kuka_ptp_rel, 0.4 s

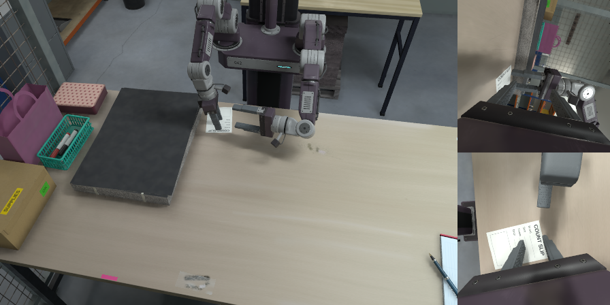R joints -1 42 83 14 57 -107, 498 -131 795, -2 20 -98, 99 17 1, 44. L joints 2 77 51 80 97 -38, 524 -48 864, -16 -98 -6, 1 -7 100, 84. Torso joints 513. Camera 1551 171 1891, -63 -16 -76, -20 98 -4

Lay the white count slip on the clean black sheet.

R: PTP_REL {A1 -0.01, A2 0.58, A3 0.02, A4 0.07, A5 -0.39, A6 -0.13}
L: PTP_REL {A1 0.06, A2 0.08, A3 -0.17, A4 -0.03, A5 0.06, A6 0.09}
